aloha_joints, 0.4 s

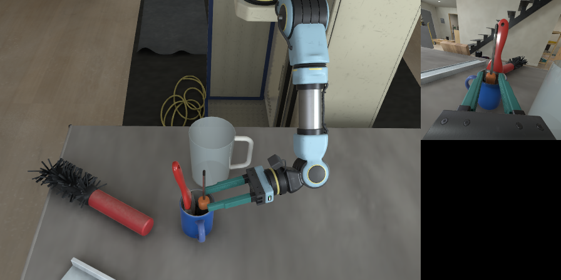R joints -6 78 -1 62 89 -79 140, 880 -306 107, 23 -96 -12, -97 -24 1, 35. Torso joints 728. Camera 1442 -335 866, -70 3 -71, 2 100 3
[-0.097, 1.364, -0.016, 1.088, 1.548, -1.371, 2.443, 0.44, 0.728]

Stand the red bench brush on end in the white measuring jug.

[-0.071, 1.233, 0.135, 1.215, 1.509, -1.445, 2.479, 0.45, 0.729]
